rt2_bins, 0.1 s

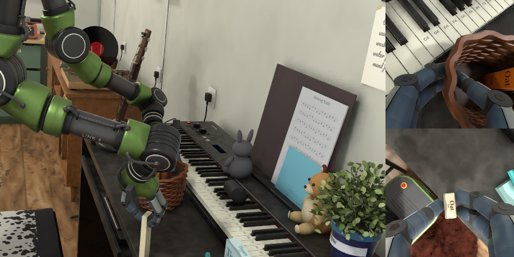R 336 -164 58, 30 28 -91, 77 -63 6, 13, tips 0 -15 145, 12 15 146, -12 14 146. L 511 181 38, 39 -52 -76, -70 -71 12, 0, tips 0 9 145, 12 -5 147, -12 -6 147. Camera 36 -1193 603, 34 90 -29, 94 -33 10

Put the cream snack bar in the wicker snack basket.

0 128 128 128 128 128 128 231 128 125 128 128 131 128 128 128 128 128 128 128 128 128 128 255 128 128 128 128 128 128 128 128 128
